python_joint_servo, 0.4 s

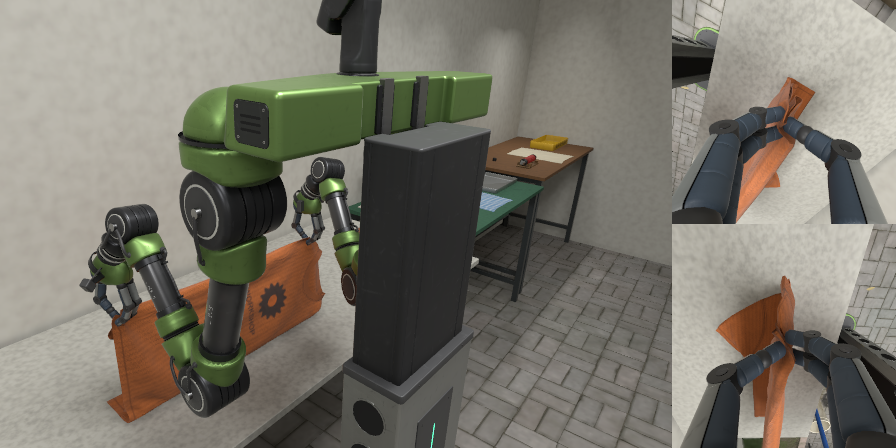R joints 24 11 129 22 -106 157, 470 -356 1082, -4 0 -100, -98 -19 4, 0, tips 0 -6 140, 12 9 144, -12 9 144. L joints 0 7 135 -15 -106 -166, 462 246 1083, -4 0 -100, 92 39 -4, 0, tips 0 7 141, 12 -7 143, -12 -6 143. Torso joints 689. Base. Camera -470 651 1670, 59 -72 -36, -76 -65 3
right.servo_j([0.426, 0.195, 2.250, 0.384, -1.858, 2.748])
right.gripper.move(0.000)
right.move_thumb(0.000, -0.006, 0.140)
right.move_index(0.012, 0.009, 0.144)
right.move_middle(-0.012, 0.009, 0.144)
left.servo_j([-0.003, 0.118, 2.360, -0.260, -1.847, -2.897])
left.gripper.move(0.000)
left.move_thumb(0.000, 0.007, 0.141)
left.move_index(0.012, -0.007, 0.143)
left.move_middle(-0.012, -0.006, 0.143)
torso.move(0.689)
base.move(0.000, 0.000, 0.000)

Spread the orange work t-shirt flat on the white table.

right.servo_j([0.456, 0.162, 2.299, 0.408, -1.902, 2.733])
right.move_thumb(0.000, 0.015, 0.127)
right.move_index(0.012, -0.011, 0.134)
right.move_middle(-0.012, -0.010, 0.135)
left.servo_j([-0.011, 0.072, 2.419, -0.282, -1.884, -2.892])
left.move_thumb(0.000, -0.016, 0.127)
left.move_index(0.012, 0.010, 0.135)
left.move_middle(-0.012, 0.011, 0.135)
